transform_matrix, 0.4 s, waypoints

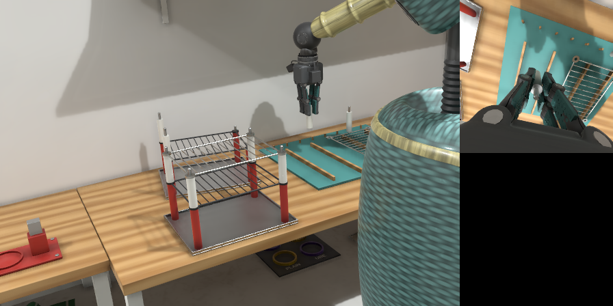R 707 -420 171, 0 0 -100, -32 -95 0, 15. Base. Camera -314 829 651, 70 -61 -36, -68 -73 -8
matrix: 0.946 -0.325 0.004 0.707 -0.325 -0.946 -0.002 -0.420 0.004 0.000 -1.000 0.171; gripper: 0.015
base: 0.000 0.000 0.000

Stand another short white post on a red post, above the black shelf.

matrix: 0.946 -0.324 0.005 0.721 -0.324 -0.946 0.004 -0.270 0.004 -0.005 -1.000 0.201; gripper: 0.000
